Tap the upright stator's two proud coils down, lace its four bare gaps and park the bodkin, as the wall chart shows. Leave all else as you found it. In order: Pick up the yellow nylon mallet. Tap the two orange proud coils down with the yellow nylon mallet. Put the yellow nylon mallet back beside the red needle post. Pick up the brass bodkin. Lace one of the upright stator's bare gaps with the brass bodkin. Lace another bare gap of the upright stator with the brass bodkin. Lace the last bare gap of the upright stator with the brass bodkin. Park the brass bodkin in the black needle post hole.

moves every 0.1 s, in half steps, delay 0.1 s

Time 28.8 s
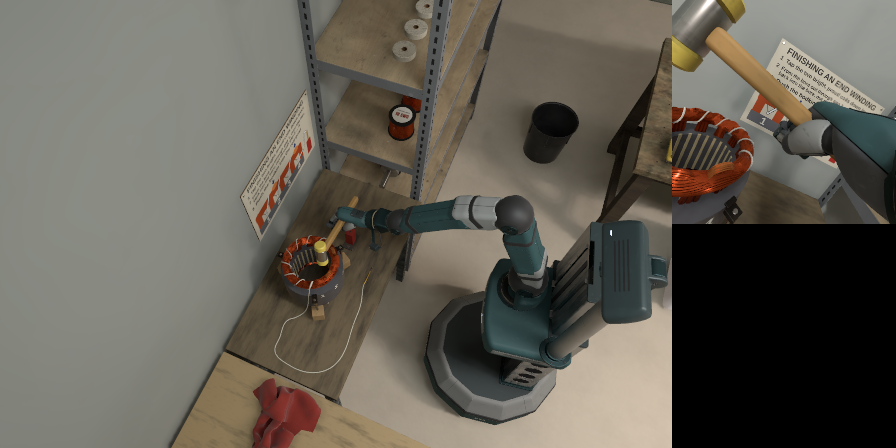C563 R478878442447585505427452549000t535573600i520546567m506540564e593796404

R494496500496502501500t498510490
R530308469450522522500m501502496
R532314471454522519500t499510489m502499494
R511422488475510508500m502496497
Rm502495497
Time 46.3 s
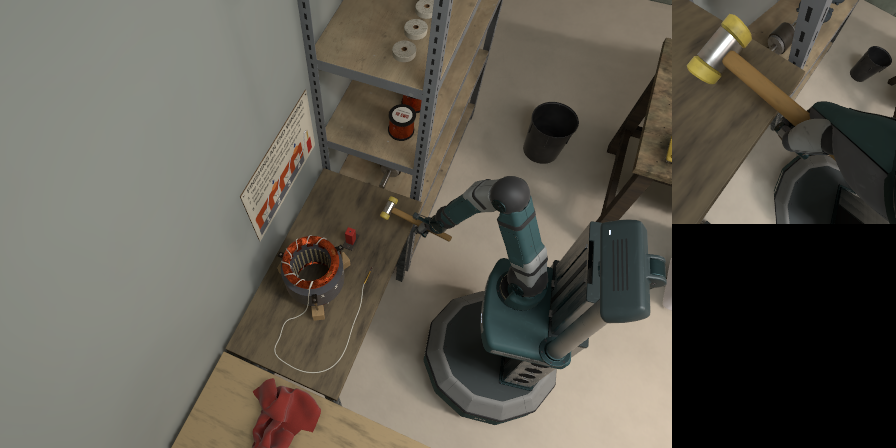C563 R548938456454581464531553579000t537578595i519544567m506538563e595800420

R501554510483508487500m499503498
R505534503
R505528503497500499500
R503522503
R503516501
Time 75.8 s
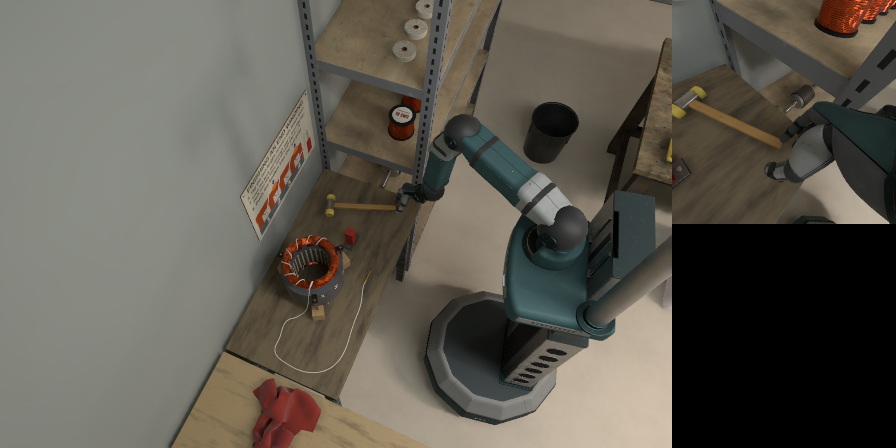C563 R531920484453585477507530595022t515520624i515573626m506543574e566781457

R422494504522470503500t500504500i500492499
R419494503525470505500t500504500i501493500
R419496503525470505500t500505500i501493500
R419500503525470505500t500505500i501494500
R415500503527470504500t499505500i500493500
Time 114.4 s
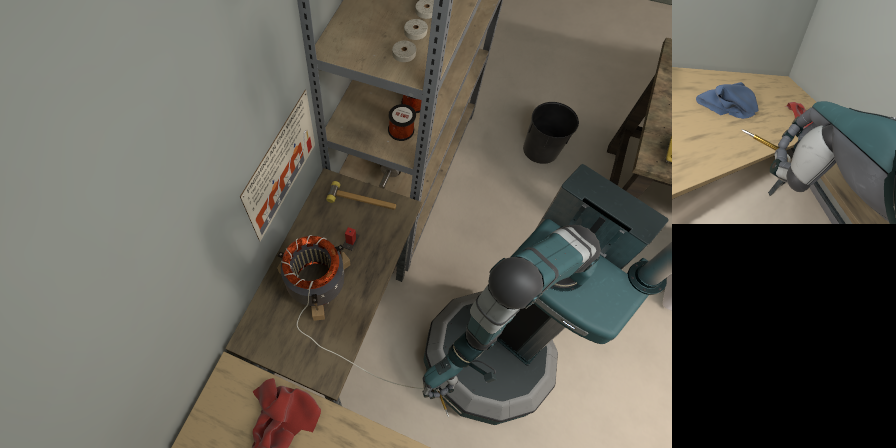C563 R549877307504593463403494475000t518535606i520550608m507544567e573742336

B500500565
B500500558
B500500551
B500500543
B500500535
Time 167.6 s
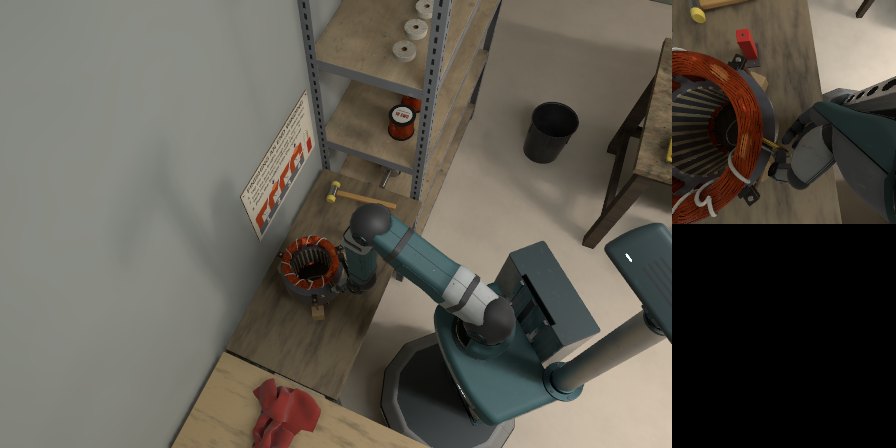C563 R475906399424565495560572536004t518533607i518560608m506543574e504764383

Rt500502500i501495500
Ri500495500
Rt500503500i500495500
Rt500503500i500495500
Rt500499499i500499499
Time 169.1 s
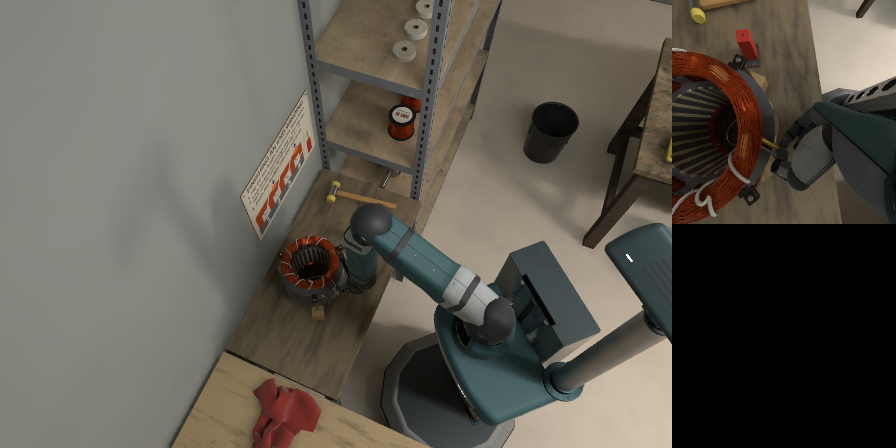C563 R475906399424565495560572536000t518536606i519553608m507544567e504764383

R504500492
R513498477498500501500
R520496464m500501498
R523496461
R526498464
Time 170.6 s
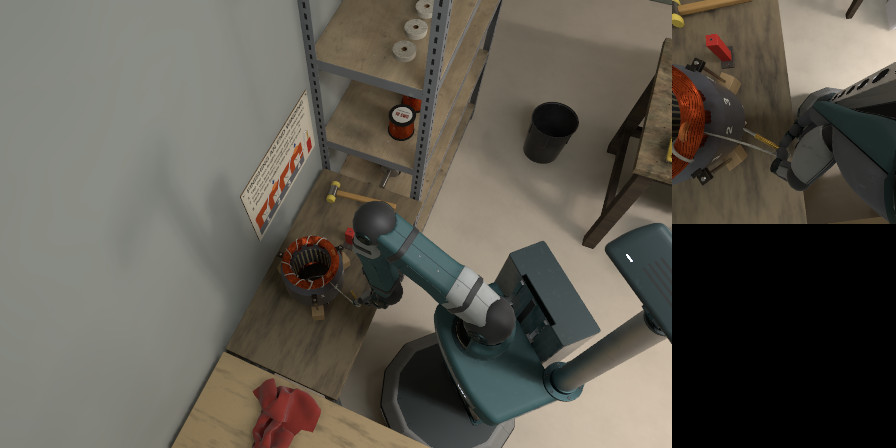C563 R493898385424565495560572535000t518536606i519552608m507545563e506757381

hold
hold
hold
R489480510519490519500
R476462523539480536500
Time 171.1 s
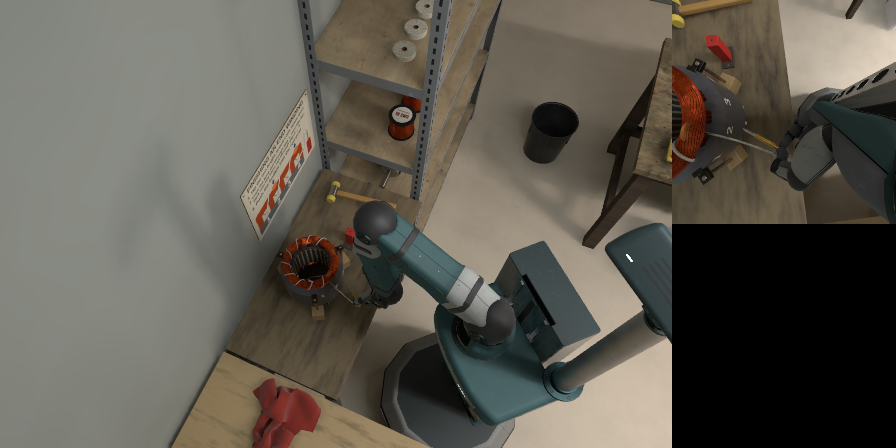C563 R492898385424564495559572536000t518536606i519552608m507545563e506757381

R469454529550478545500
R466454532553480546500
R462456533557482545500
R459458536560484542500
R456462540560486542500
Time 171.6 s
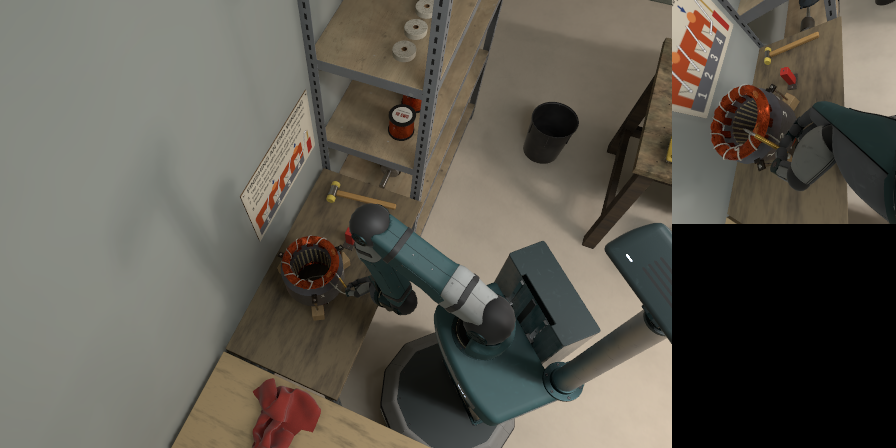C563 R483886393406533501522562575000t518536606i519552608m507545563e504767385

R453462543562490541500
R450464546563492538500
R450458546560496537500
R454424540547498533500
R460384532531500530500
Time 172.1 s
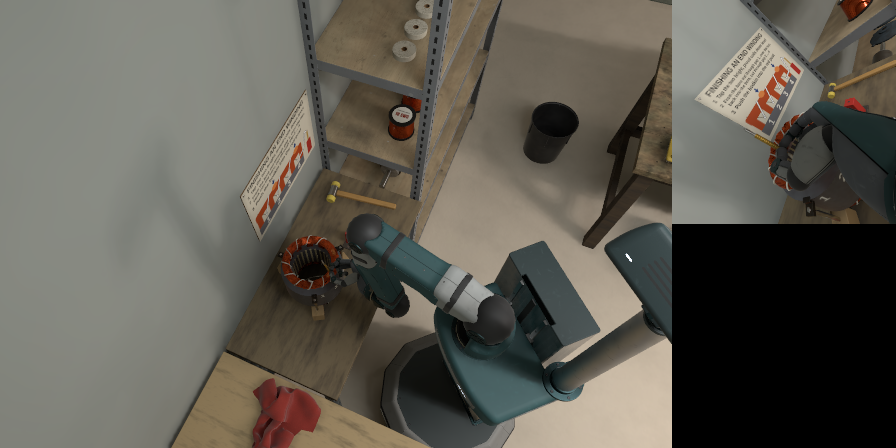C563 R470874403400500502502519598000t518536606i519552608m507545563e502786389

R464362526518500522500
R467358521511500515500
R468356519505498509500
R468354517
R471354514
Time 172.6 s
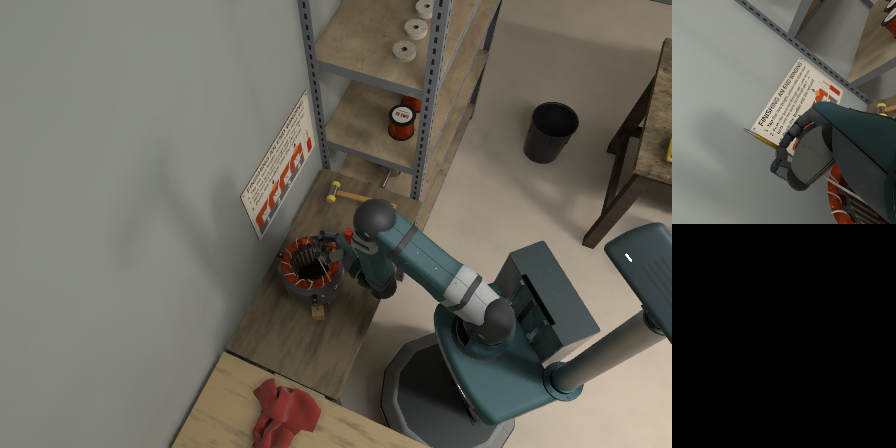C563 R461838409401485500499508600000t518536606i519552608m507545563e506762385

R470352512501498502500
R470354512
R470354512500498500500
R470354512
R472356511500498500500
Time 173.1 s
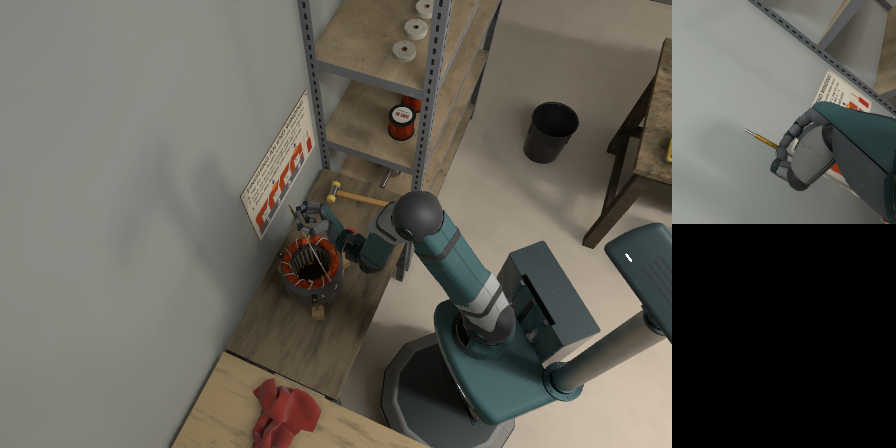C563 R453800412401485499498508600000t518536606i519552608m507545563e526728368

R470354512
R470354512500498500500
R470354512
R472354511
R472354511500498500500
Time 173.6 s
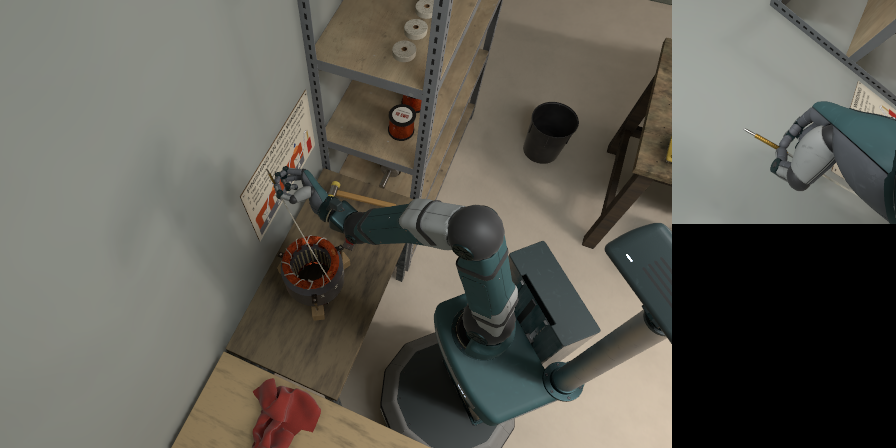C563 R445763415401484497496508600000t518536606i519552607m507545563e549713351

R472354511
R472354511
R474360511499498498500
R480390509
R485424507
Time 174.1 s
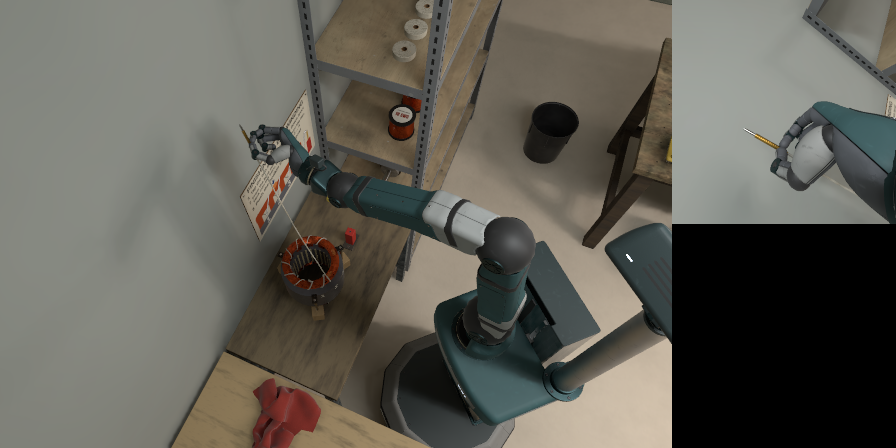C563 R438726417401485496494508600000t518536606i519552607m507545563e560710343

R493462504
R499488503501500502500
hold
hold
hold
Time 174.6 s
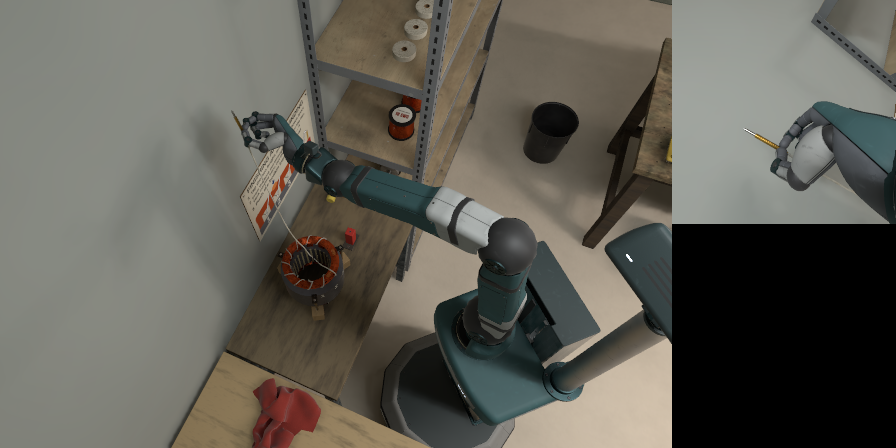C563 R437719418401484496494508600000t518536606i519552607m507545563e561710342

hold
hold
hold
hold
hold
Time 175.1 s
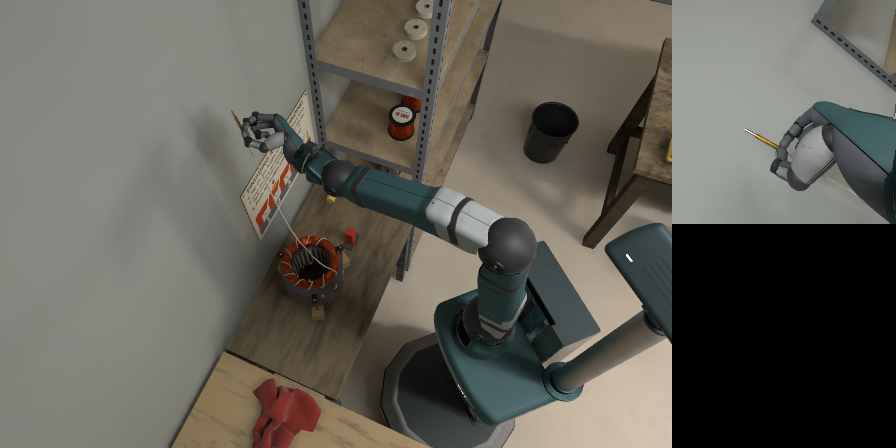C563 R437719418401484496494508600000t518536606i519552608m507545563e561710342

Ri500497498
Rt500502499i500498499
Ri500499499m500500502
R500492500m500500503
R500474500m500500503
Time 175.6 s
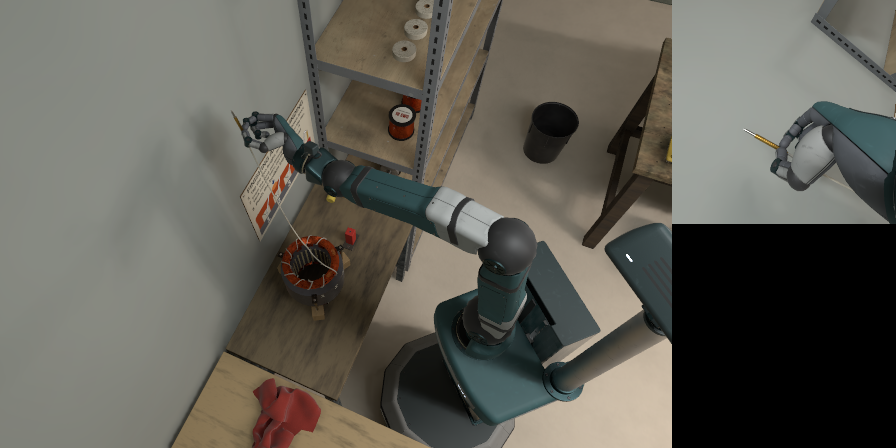C563 R437719418401484496494508600000t518536606i519552608m507544564e561710342

R500460500m500500503
R500462500
R500468500
R500476500501500502500i500497499
R500482500
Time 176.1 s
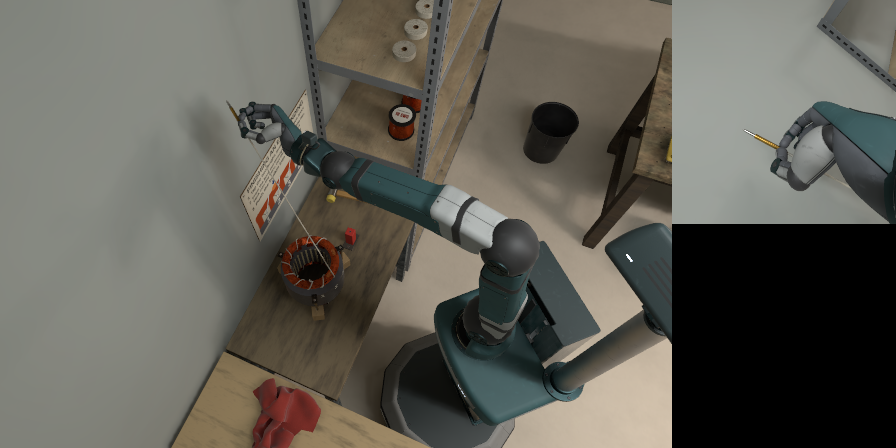C563 R437710418401484496494508600000t518536606i519552608m507544567e562710342

R500488500
R500490500t500503499
hold
hold
hold
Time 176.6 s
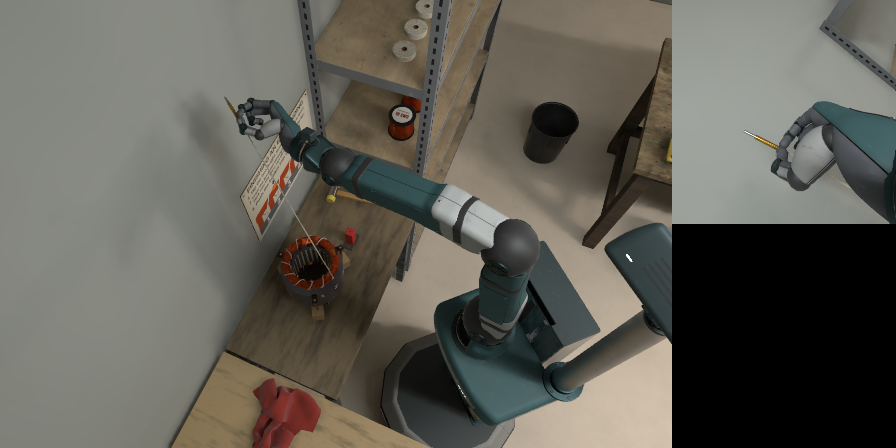C563 R437708418401484495494508600000t517536606i519552608m507544567e562710342

hold
hold
hold
R502498499
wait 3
R497494499
R499490498
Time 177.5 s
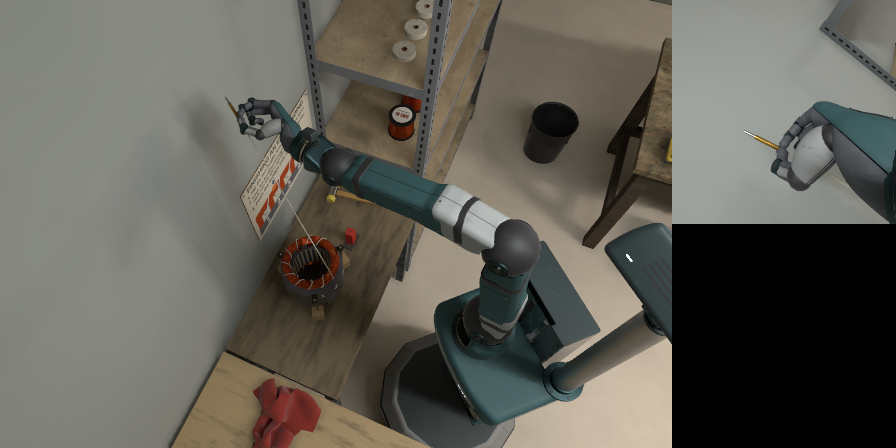C563 R437708418401484496494508600000t517536606i519552608m507544567e562710342

R500490500t501503499m500500499
Ri501497498
Rt502504498i501496497m500500498
Rm500500497
hold
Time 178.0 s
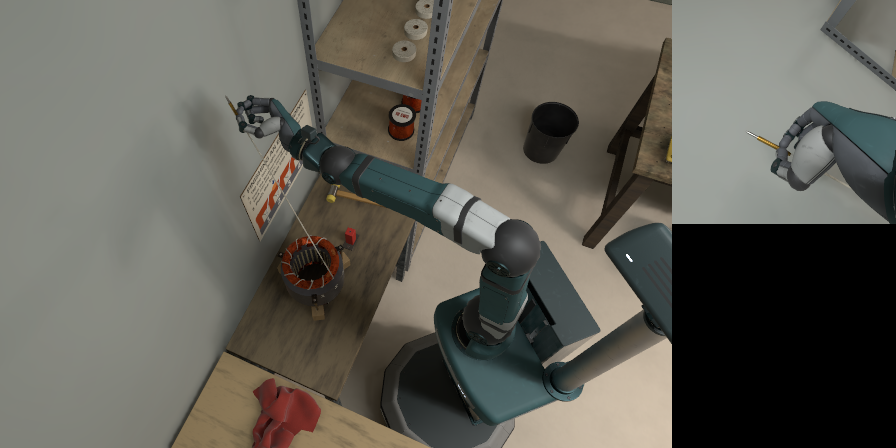C563 R437706418401484495494508600000t518536606i519552608m507544566e562710342

R502516499508502491500t501505498i501495498
R507568502531506465500m500501499
R513618506552506439500
R515642508560504426500
R515644508559500424500
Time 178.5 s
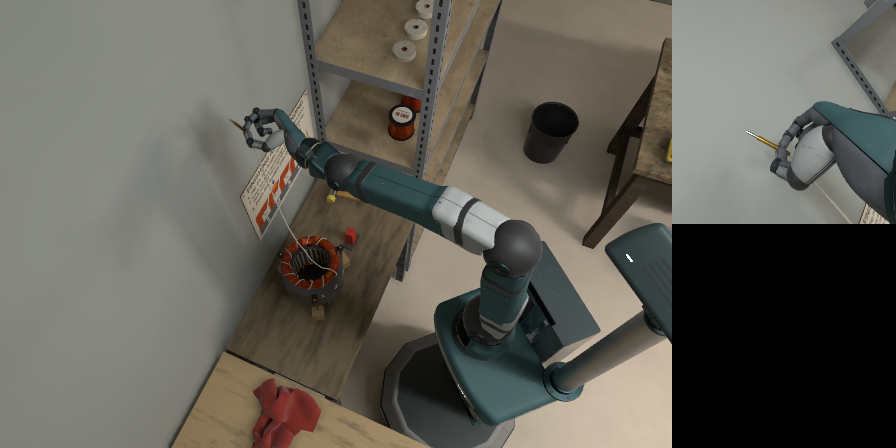C563 R438724419401513499496483599000t518536607i520552608m507545563e563710341

R513644506557494423500
R513646506555490423500
R513648506553484424500
R511648507551480424500
R511648507549474425500
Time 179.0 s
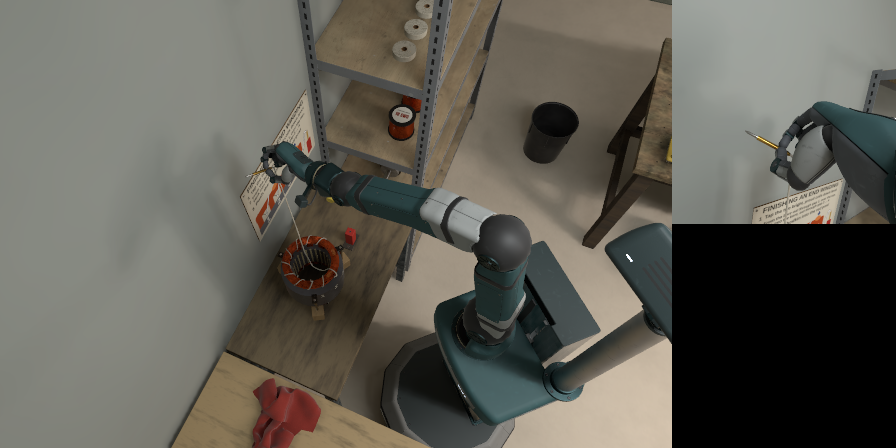C563 R443764421429569514465449578000t518536607i520552608m507545563e559711344

R511650507545470426500
R511650507542466428500
R513650508540462428500
R516652510540456428500
R520654508537452427500
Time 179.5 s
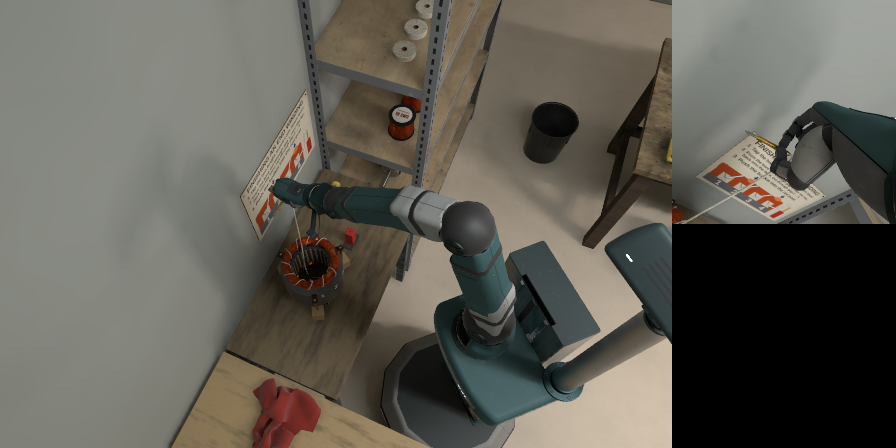C563 R448804424476591534416463541000t518536607i520552608m507545563e546715354

R520654510532448429500
R520656510528446432500
R517656507524444438500
R512656505517444442500
R506654500512446448500
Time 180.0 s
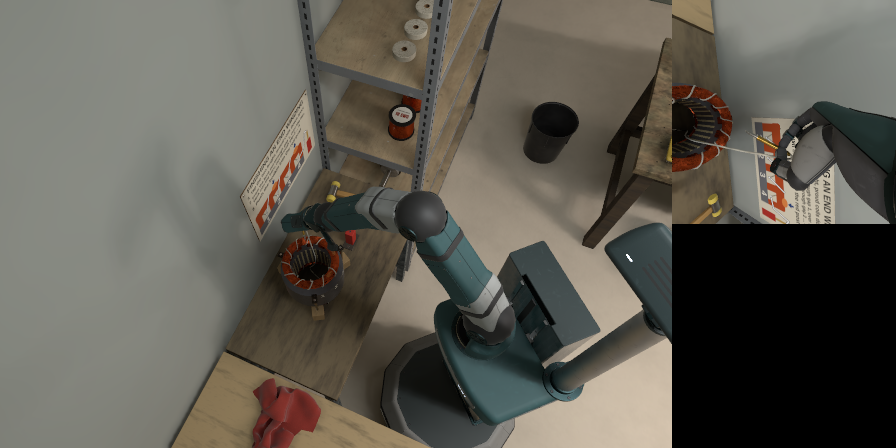C563 R454844428508583555402516491000t518536607i520552608m507545563e527727368

R502656499509450455500
R499656498504454461500
R499638496500462466500
R499580496500478481500
hold
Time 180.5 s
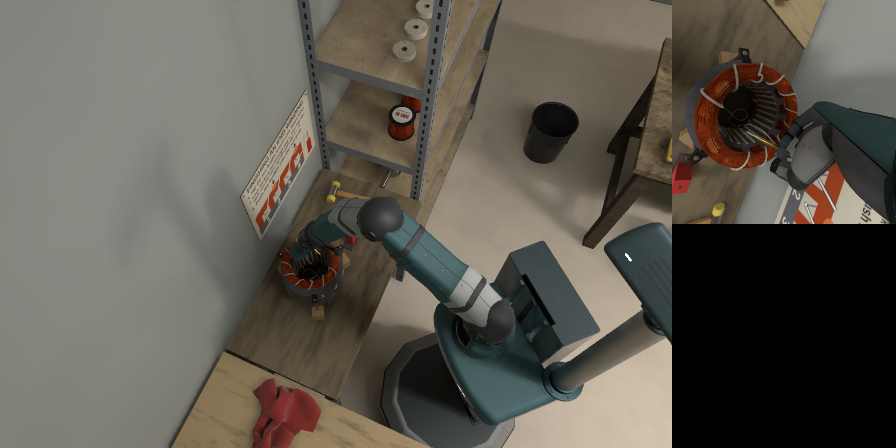C563 R455882428514576564424549457000t518536607i520552608m507545563e509752380

R501498497
hold
R499500498500500500500
hold
hold
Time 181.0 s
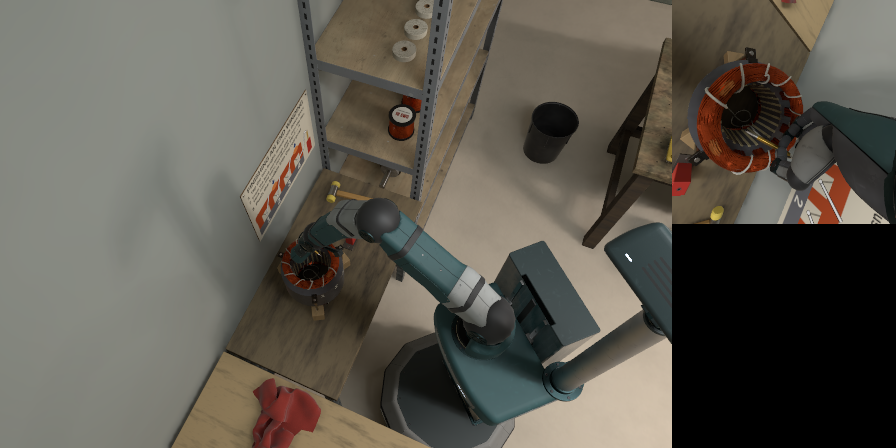C563 R455883428513576564425550456000t518536607i520552608m507545563e508754380

hold
hold
hold
hold
R500500500
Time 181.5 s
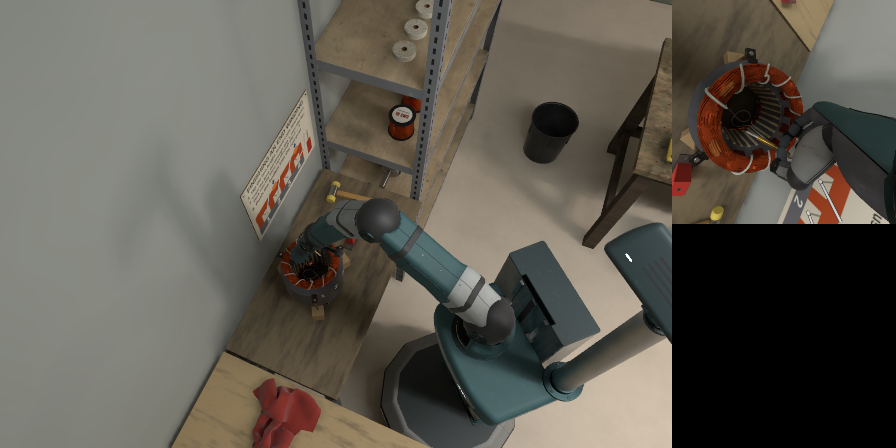C563 R455882428513576564425550456000t518536607i520552608m507545563e508754380

hold
hold
hold
hold
hold
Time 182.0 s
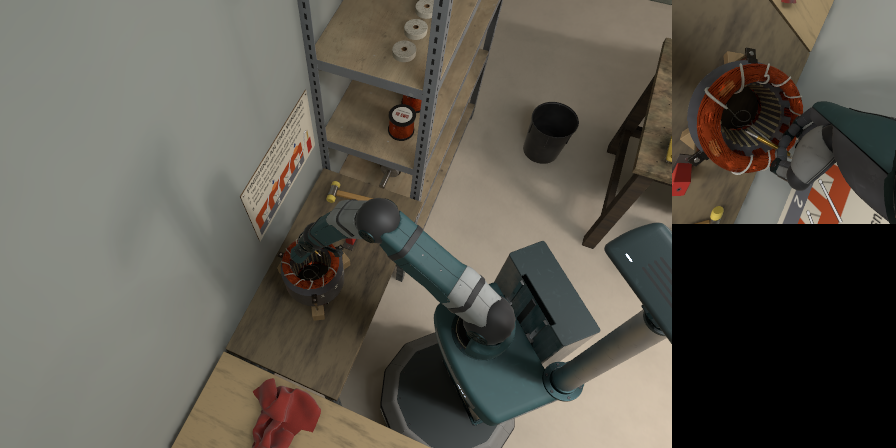C563 R455882428513576564425550456000t518536607i520552608m507545563e508754380

hold
hold
R501508497506496506500
R503518495513494513500
R506524492516492516500
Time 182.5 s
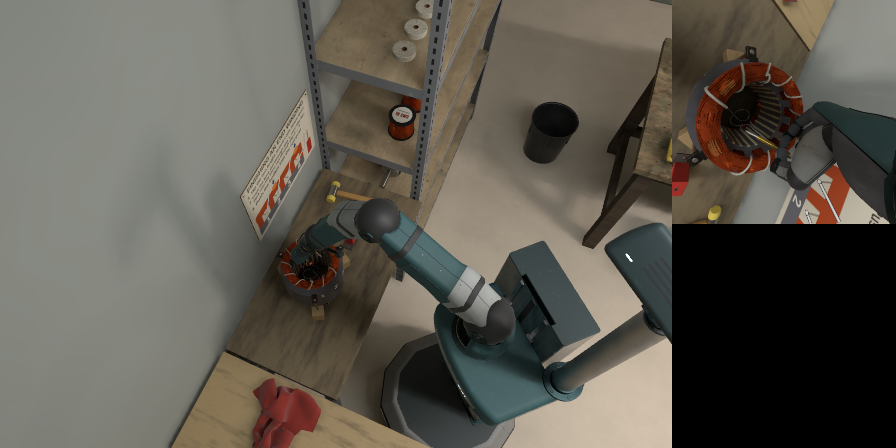C563 R455883428510574566425549456000t518536607i520552608m507545563e508754380

R504524492515492514500
R502530493507492502500
R502538493494494487500
R502538493486494477500
R502532493483494474500
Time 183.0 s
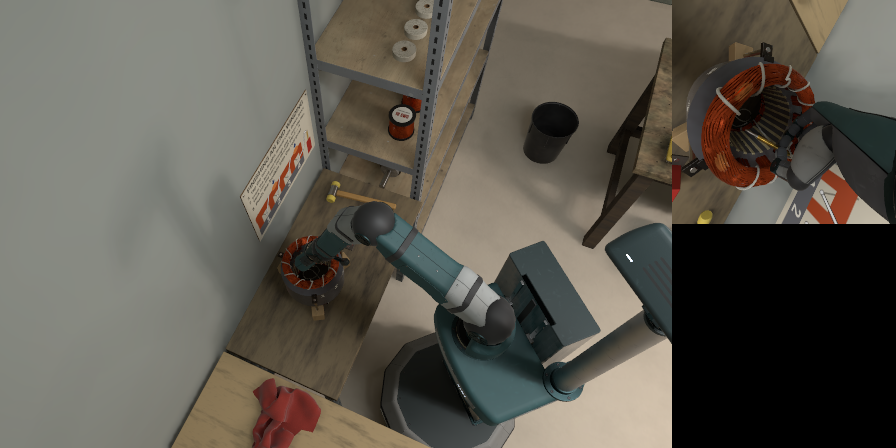C563 R455891426505571570427550454000t518536607i520552608m507545563e506759381

R504522494484496476500
R506516494487498479500
R507512496488498483500
R507512496488498483500
R508510498488498483500
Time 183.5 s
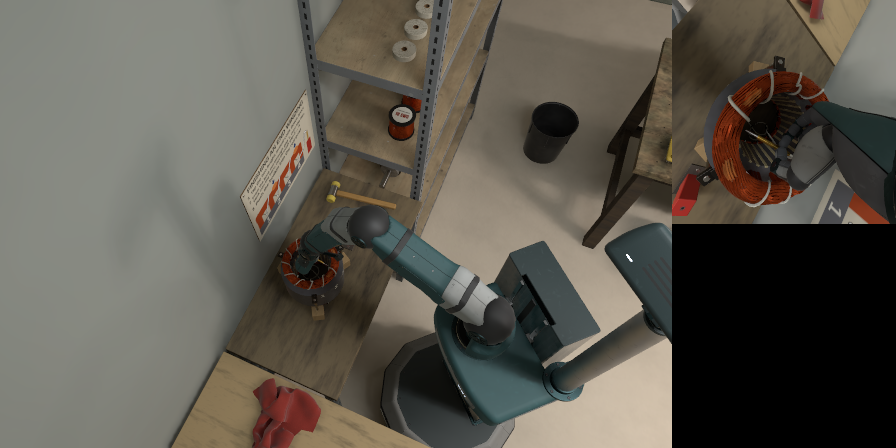C563 R457897425517577561439557445000t518536607i520552608m507545563e503765382

R508510498488498483500
R508510498487500481500
R508510498487500481500
R511512496488500483500
R511510496488502483500
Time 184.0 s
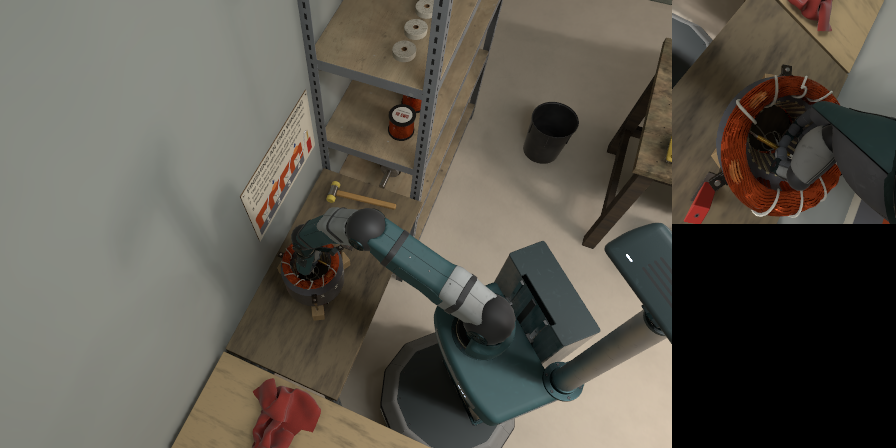C563 R460900423529580553449560438000t518536607i520552608m507545563e502771384

R512510498487502481500
R512512498487502481500
R514512498488504483500
R513510496488506483500
R513510496487506481500
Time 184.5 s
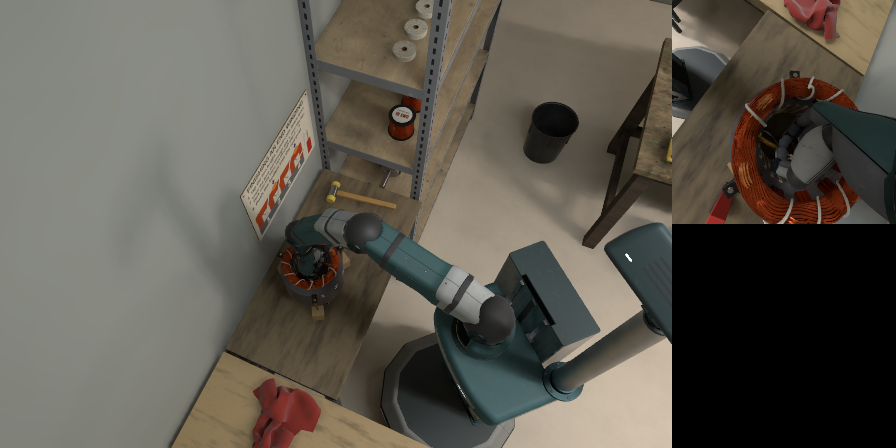C563 R464903422543579543457560433000t518536607i520552608m507545563e501779386

R513512496487506481500
R513512496487508481500
R515510493487508479500
R515508493487510479500
R513508494489510480500
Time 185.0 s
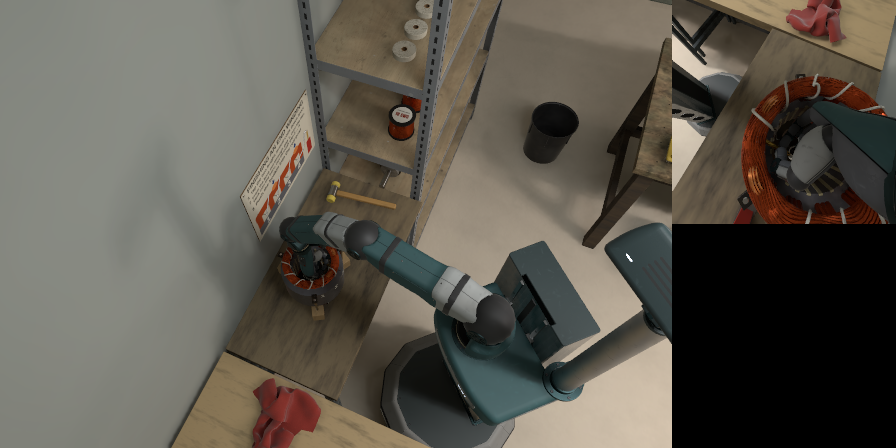C563 R468905421559574531463559428000t518536607i520552608m507545563e500792387

R507506496494506487500
hold
hold
Rt501504498i500496497
Rt500501499i500499499
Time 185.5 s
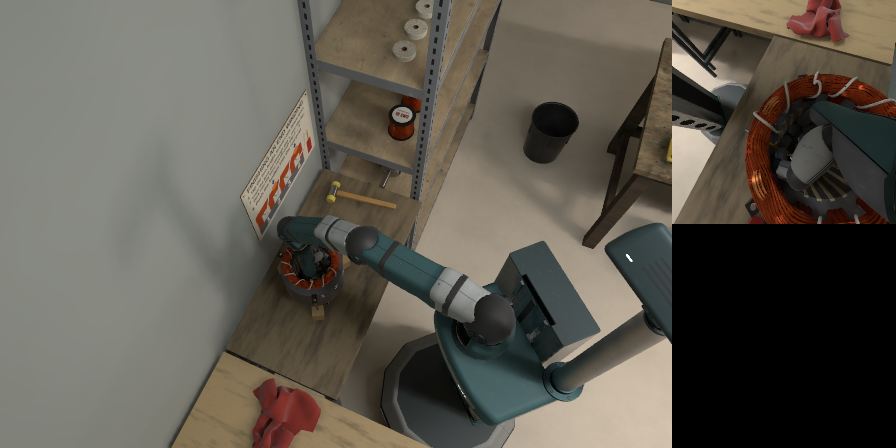C563 R470906420566571526465559427000t518536607i520552608m507545563e500800388

Rt500499500i500501500
R499500498t500497500i500503500
Rt500494500i500505500
Rt500493502i499509500m500499505
Rt500493502m500500506
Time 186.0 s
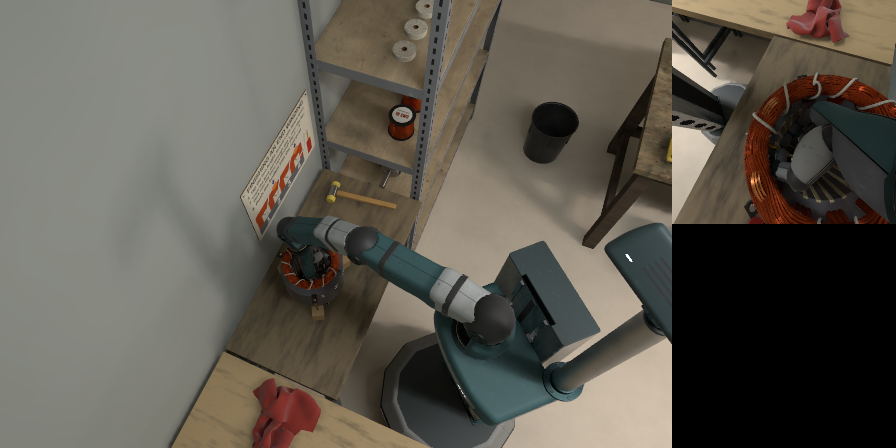C563 R469906420566571526465559427002t518534606i519555608m507545563e500800387

Rt500494501i499504500m500500506
Rm499500505
R503500503t500495500m499499505
R503500503m500500502
R503500503m500500502
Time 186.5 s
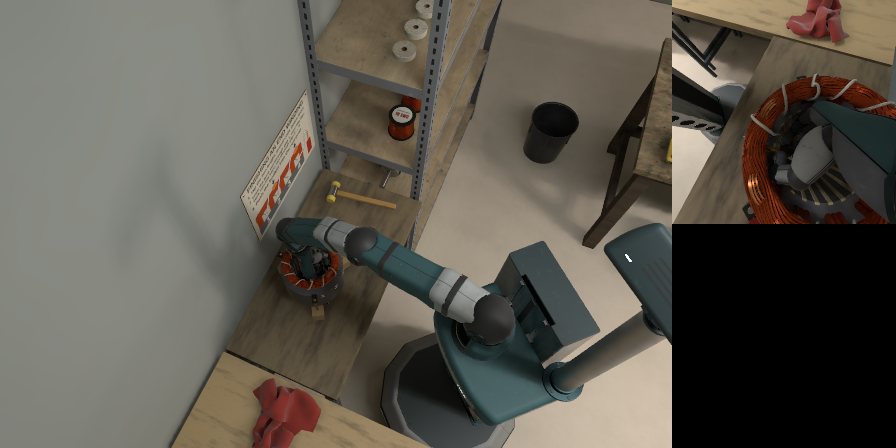C563 R469906419566571526465559427007t517530606i518561608m506544572e500800387

R503502503t501496500m500500501
Rt501496500
R505500503t501496501m500499501
R505500503
hold
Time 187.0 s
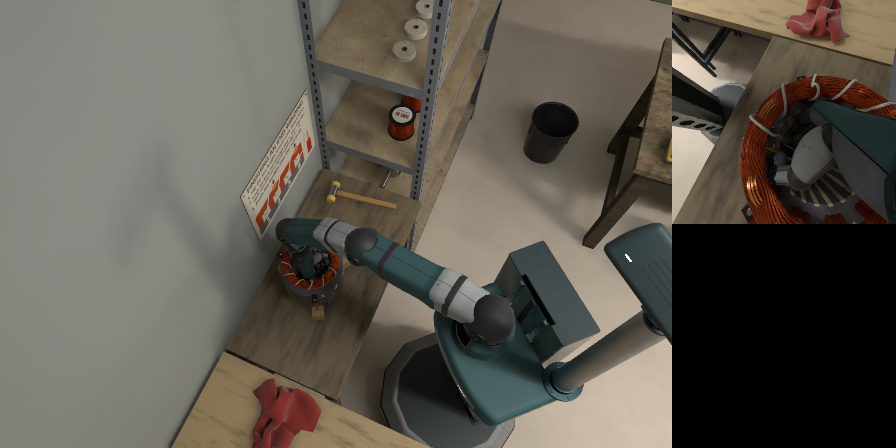C563 R469906419566571526465559427008t517529606i518561608m506544574e500800387

Rt501497501
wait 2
Rt502498500
R502498506
R493498511501498504500t502499500
R482496516502494508500
R475496519503494510500t500499500
